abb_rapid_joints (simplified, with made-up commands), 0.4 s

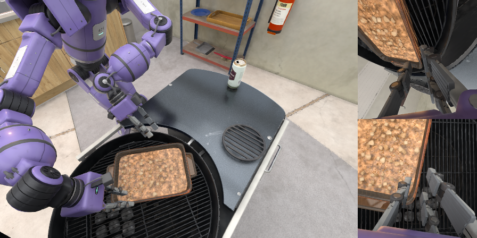R joints 40 70 7 66 83 -83 130, 598 -562 57, 30 27 -92, 60 -80 -4, 27. L joints 109 2 -85 81 36 -90 149, 533 -304 63, 66 -4 -75, -48 74 -47, 25. Torso joints 410. Camera 828 -577 624, -30 54 -79, 89 46 -2
T_ROB_R: MoveAbsJ [40.1,70.0,7.2,65.6,82.5,-83.1,129.7], v10, fine, tool0;
T_ROB_R: g_MoveTo 26.6;
T_ROB_L: MoveAbsJ [108.8,1.5,-85.4,81.1,36.2,-90.0,149.0], v10, fine, tool0;
T_ROB_L: g_MoveTo 24.7;
Set_torso [409.9];

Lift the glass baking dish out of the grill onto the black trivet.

T_ROB_R: MoveAbsJ [42.4,66.9,4.3,62.8,80.2,-80.6,128.3], v100, fine, tool0;
T_ROB_L: MoveAbsJ [106.6,0.5,-88.0,72.6,34.9,-81.9,147.0], v150, fine, tool0;
